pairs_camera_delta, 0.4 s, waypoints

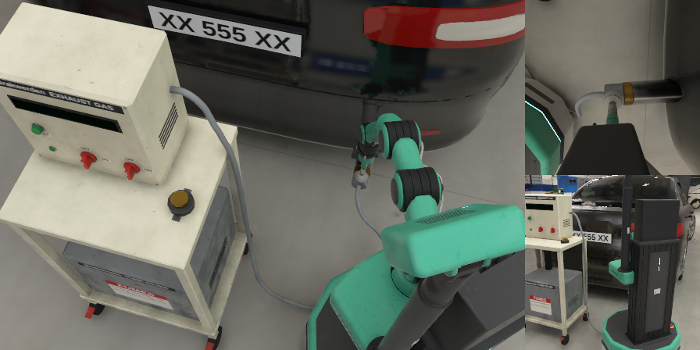R 341 5 1953, 4 48 88, 27 -85 45, 40. Camera 2007, -3 -49 -87

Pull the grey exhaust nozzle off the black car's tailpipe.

position x=+1 y=+8 z=+15
